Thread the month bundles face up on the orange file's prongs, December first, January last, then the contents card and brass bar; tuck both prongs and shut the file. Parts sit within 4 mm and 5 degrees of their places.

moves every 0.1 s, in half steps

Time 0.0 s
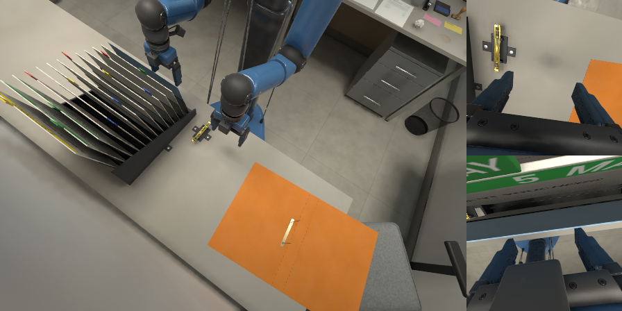C567 R455658389500600499415500553094e481626461 L512658332500600500585500447094e562625389

L500500500500500500495
R495494503496498501500 L495500497503496503500
R486484509491496504500 L486502493507490511490
R475476516487494505500 L479502490508484519500
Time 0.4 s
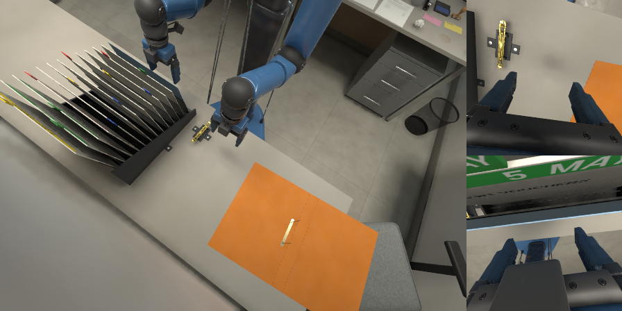C567 R453656391498600495414501551094e482625463 L510659331494600503587506451084e562625388

R467468518483490506500 L475502487511480522495
R462464521479488507500 L470498484516478523500
R458462524479488507500 L469492482518476525495
R454462523479488507500 L469486482518476525500
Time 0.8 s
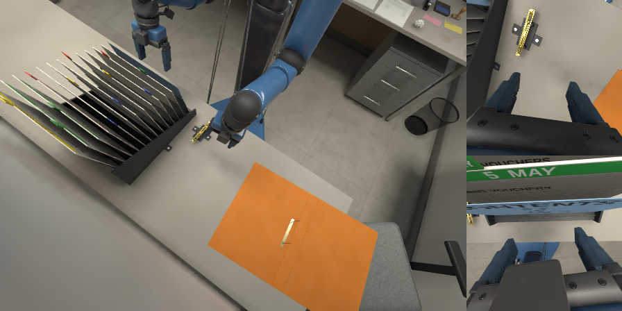C567 R444648396494598479410504543094e486625468 L504658327476596513591527469074e561624384

R452460523477488507500 L471480482519476522496
R450460522477488505500 L471474482521476520500
R447462520477488505500 L474468483523478519495
R446462516477488507500 L476464483523478519500
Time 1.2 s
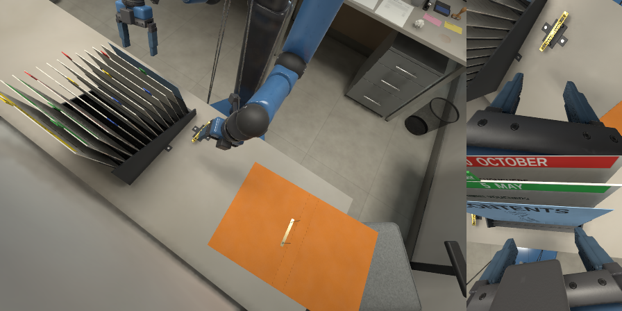C567 R433640401493592461406507533094e492624467 L498652324458588523589544491065e559623378

R447462512477488507500 L478462483523476519495
R448462508476488510500 L479458482525478519500
R452460507476488512500 L484454483526478517495
R456458506476488512500 L486450485526478517500
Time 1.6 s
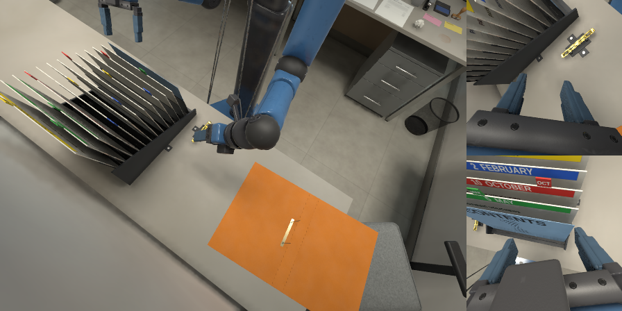C567 R422631403491583444403505523094e491625461 L493642320443577530582555516055e558621373

R461454507474490512500 L488448484526478517495
R463452508474490512500 L490446484526480517500
R467450510474490514500 L493446485526482515500
R470450513476490514500 L494450485524482515500
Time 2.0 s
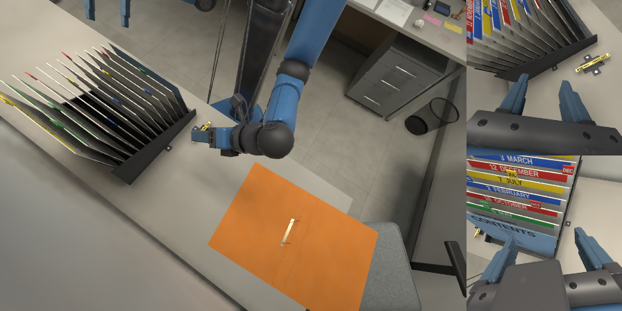C567 R414620405488569429401498515094e486625458 L491630316430563535571558539050e559619368

R473452515478492511500 L494454485522482514500
R476458514481492508500 L497460488521486512500
R482466512485492506500 L498466490516488509500
R488478509489496505500 L499478494510492506500
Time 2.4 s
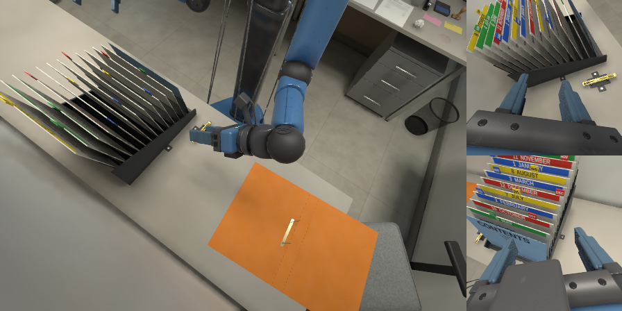C567 R409612408489558420401493509094e480626456 L491622314422552535562556555050e559618365

R495490503 L500490498
hold
L500500500500500500500
hold
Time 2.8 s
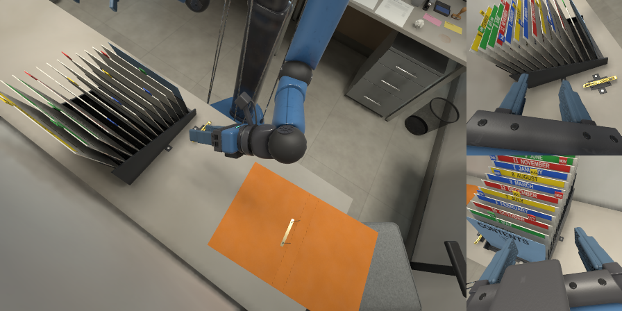C567 R409611408488557419401493509094e480626456 L491622314422551535561556556050e560618365

L500500500 B500503498
B500512492
B500525483
B501536476
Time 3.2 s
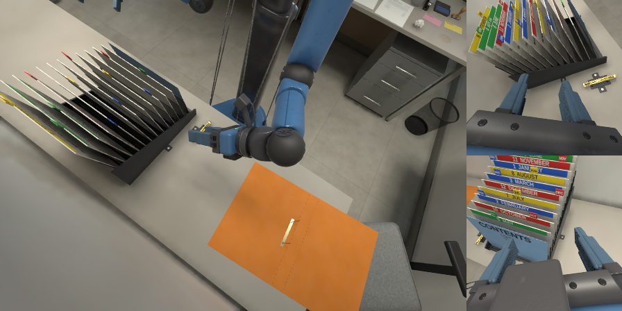C567 R412612410486557419401494513094e484626455 L490622312423552537564556553050e562618362

B501545471
B501550468
B501552466
B502550467
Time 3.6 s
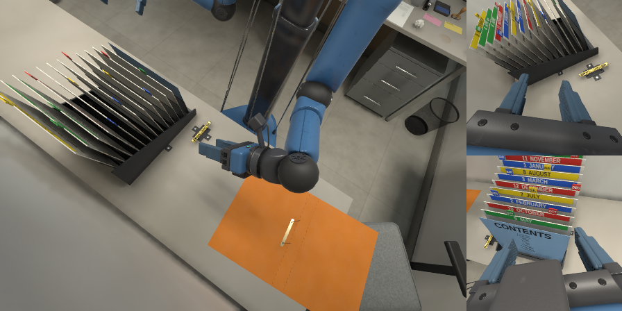C567 R430611408477557421403493523094e503626448 L498622304427551545568556547050e571618347

B502545470
B501537474
B501528480
B500517488
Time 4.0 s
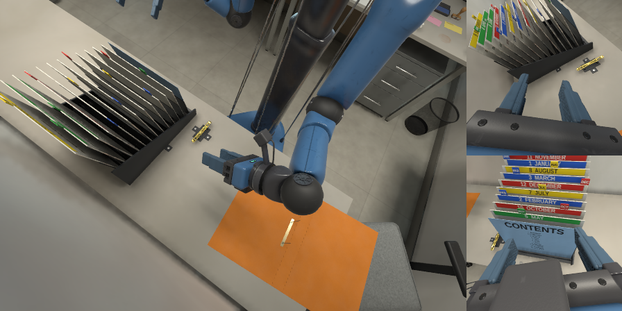C567 R440611407472557423405493530094e518626440 L500622298430551550571556542050e578618335

hold
hold
hold
hold
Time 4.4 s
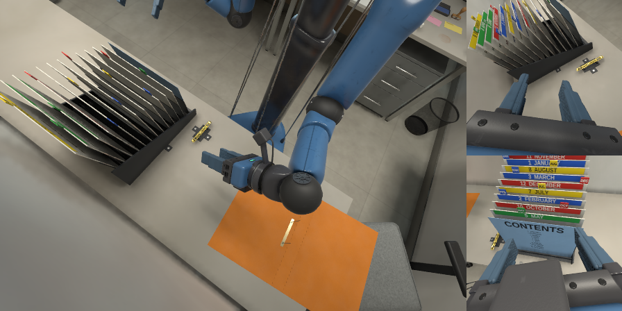C567 R439611408472557423405493530094e519626440 L499622299431552550572556541050e578618334

hold
hold
hold
hold
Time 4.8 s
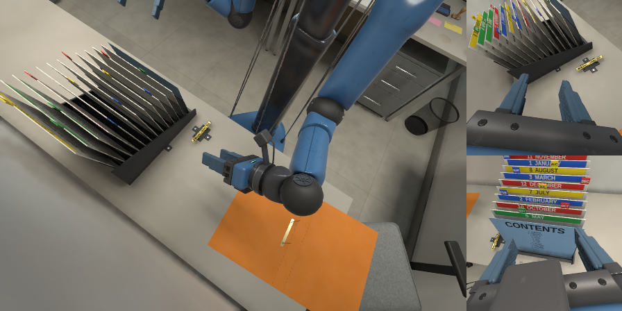C567 R440611407472557423405493530094e519626440 L500622298430551550572556542050e578618334

hold
hold
hold
R500506500e500508500 L500508500e500508500
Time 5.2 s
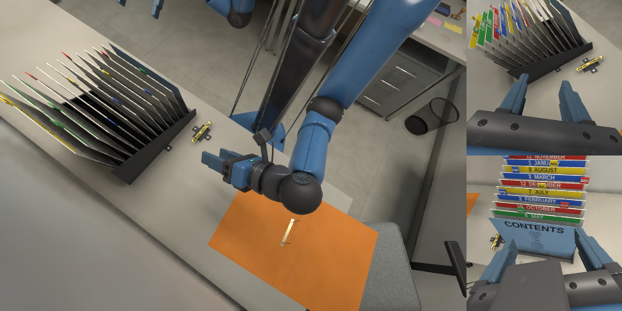C567 R440611408472557423405493530094e519626440 L500622299431552550572556541050e578618334

R502518498e500518500 L502518498e500518500
R502528500e500530500 L502528500e500530500
R500538500e500538500 L500536500e500538500
R500546500e504542499 L500546500e500542502
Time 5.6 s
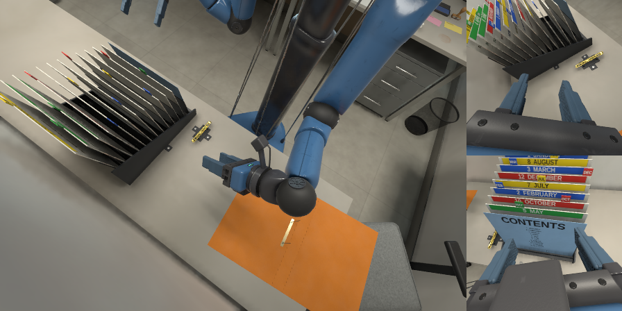C567 R440619407472557423405493530094e519632440 L500629298431551550572556542050e578624334

R500552500e508542498 L500552500e503542503
R500546500e504540499 L500546500e500542502
R500540500e500540500 L500540500e500540500
R502538500e500540500 L500538500e500540500
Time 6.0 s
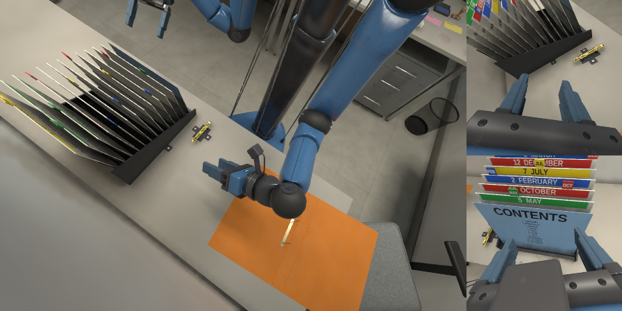C567 R440629407472557423405493530094e520641440 L500640298430551550572556542050e578634335

R500540502e500540500 L500540502e500540500
R500538502e498540500 L500538502e500540500
R500538500e500540500 L500538500e500540500
R500538500e498540500 L500538500e500540500
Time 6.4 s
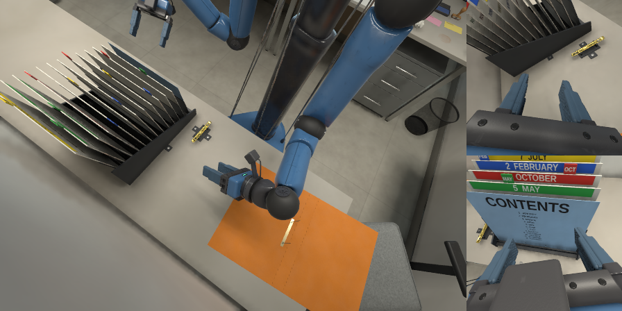C567 R440638408472557423405493530094e520649440 L500648298431551550572556541050e578642335

R500538500e500540500 L500540500e500540500
R500538500e500540500 L500540500e500540500
R500540500e500540500 L500538500e500540500
R500538500e500540500 L502536500e500540500
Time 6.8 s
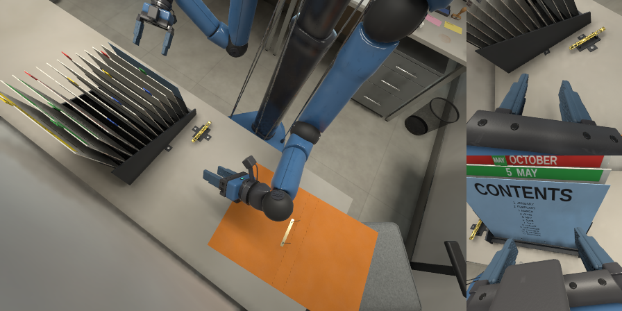C567 R440647408472557423405493530094e520658440 L500657298431551550572556542050e578651335

R500538500e500540500 L502538500e500540500
R502540500e500540500 L500540500e500540500
R502540500e500540500 L500540500e500540500
R500538500e498540500 L500538500e500540500
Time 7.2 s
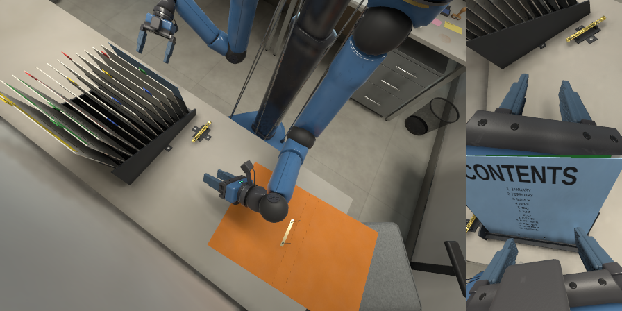C567 R440655407472557423405493530094e520667440 L500666298431551550572556542050e578660335

R500532500e494540501 L500532500e500540498
R500522502e490536502 L500522500e497534497
R500510502e494520501 L500510500e500518498
hold
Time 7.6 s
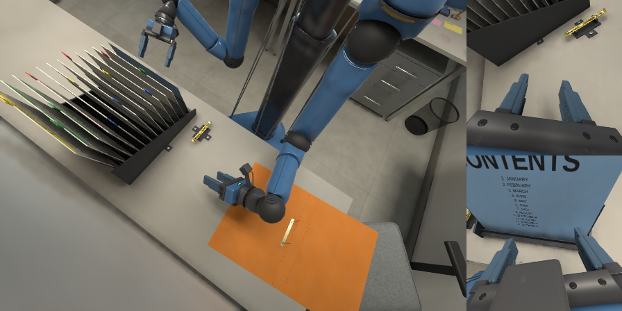C567 R440659408472557423405493530094e519674440 L500670298431551550572556541050e578667334

R500500500
hold
hold
R499464476496494501486 L500502500500500500495
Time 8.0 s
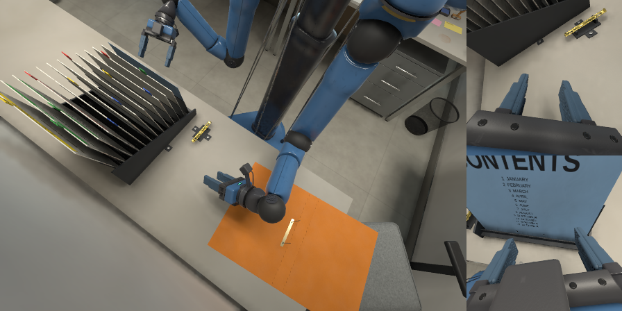C567 R440659407472557423405493529094e519674440 L500670298431551550572556541050e578667334

R497426451490486502471 L500502500500500500491
R497408441487482505500
R500406438487478505460 L500500500500500500486
R504406436487476505460
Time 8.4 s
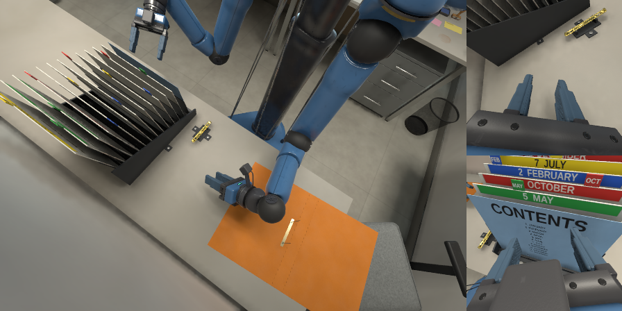C567 R439638394482549415402492516074e502673441 L500670298431551550572556541036e578667334

R507408433487476507460 L500500502500500500494
R508418426490476509469
R506428417492474508469 L498498500502500500495
R501440407495474507500 L493492504506498499500
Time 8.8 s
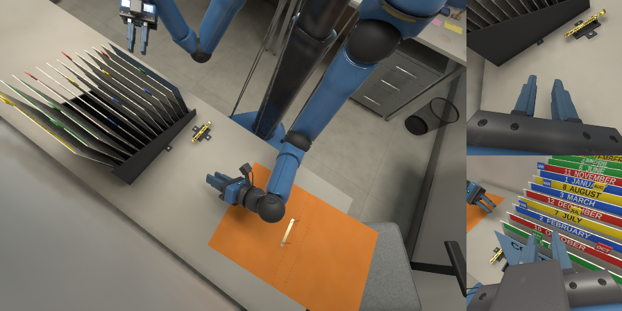C567 R440621376496543410401486497022e483667436 L500670299431551551572555542027e578667334

R498452402498474509500 L488486511512496499496
R497462398500474508500 L481478517520494499500
R495470399502474508500 L476472522524494499495
R493474397504476507500 L471468525528492496500
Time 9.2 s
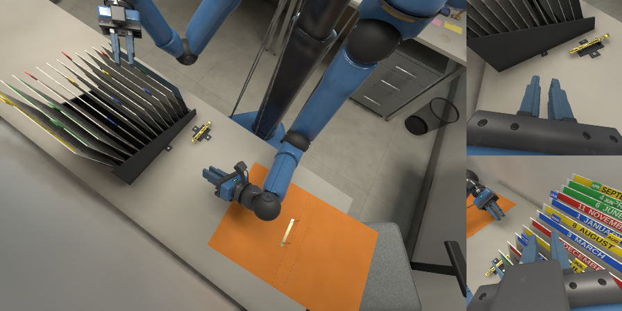C567 R439613354512544411404481477022e470658422 L495665303429544555570547553018e577666334

R493476397504476507500 L467464528532490497496
R495480397506474509500 L464462529534490498500
R495482397508476508500 L462460531534490496500
R495484397510476508500 L460458532534490496500
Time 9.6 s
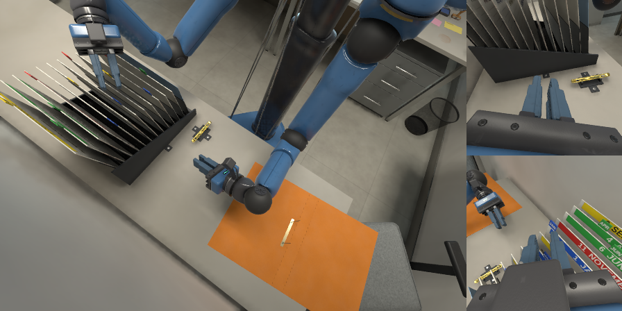C567 R438608331526550417412478458022e462646406 L487656309426532559567528569014e574666335

R495488397512476508500 L458458532536490498500
R501494395514478509500 L458458532536488498500
R505500396514478509500 L458460532536488496500
R514508398516478509500 L457462535534490496500
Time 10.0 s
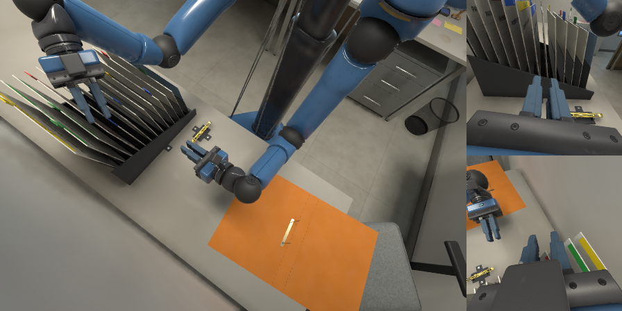C567 R438607307538560429423479440022e459629389 L477647317422518560561506579014e572666337

R522516400521478510500 L456464533532492497500
R536522406525478511500 L456468533528492498500
R548524413527480512500 L456470531524492499500
R561522426529482512500 L458476530520492499500
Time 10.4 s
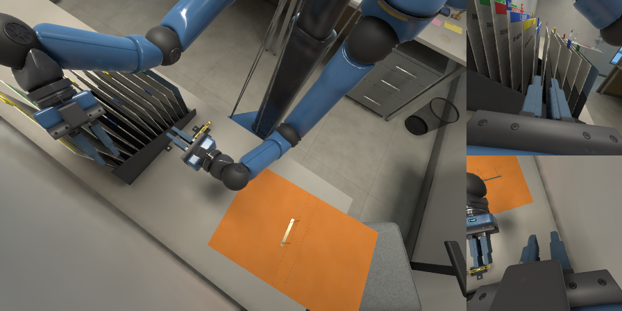C567 R447611287544574449435487425022e463610373 L467641324419508558557488582014e570667340

R569518441531482511500 L458482530516494500500
R567514460532484513500 L460492530
R556508477527486512500 L463498527
R531504491516492507500 L477500516500500500500
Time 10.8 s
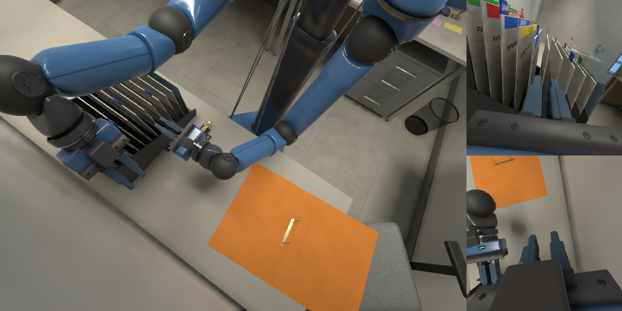C567 R461613278543586472445500416022e473589361 L459639330418505557555483582014e566666342

R508502498507498503500 L491502506
hold
L500500500
hold
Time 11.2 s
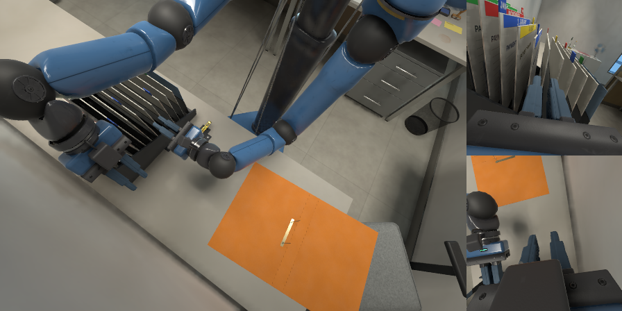C567 R461613278542587473445501416022e474585361 L459639330418505557555483582014e566666342

hold
L502498500
L502498500
L502498500
hold
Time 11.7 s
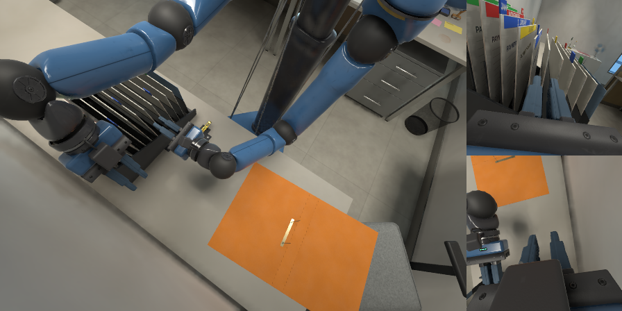C567 R461613278542587473445501416022e474585361 L459639330418505556555483582014e566666342

hold
L482500512
L463502525
L448502534
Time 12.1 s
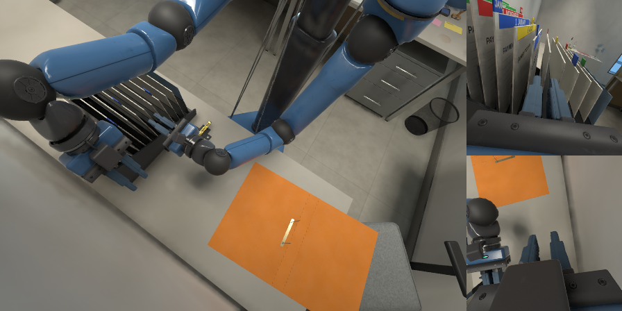C567 R461613278542587473445501416022e474585361 L454639333418505557555483582014e564665343

L441504540
L447504537
L461502527
L480500513502498500500
